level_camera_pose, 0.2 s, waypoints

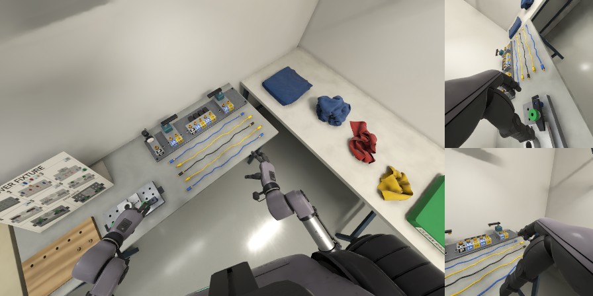R 133 675 176, -48 75 45, 32 -33 89, 96, tips 15 -12 123, 26 105 124, 5 106 125, -16 106 122, -40 102 103. L -368 719 -45, -29 94 18, -54 0 -84, 80, tips 15 1 124, 25 -94 125, 5 -94 125, -11 -40 66, -27 -38 59. Base. Camera 1765, 0 93 36, 100 0 0
R533669294452575545532467589096t500500500i500500500m500500500r500500500l500500500 L408680239471594518446500416080t500500500i500500500m500500500r500500500l500500500 B500500500

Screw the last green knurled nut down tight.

done
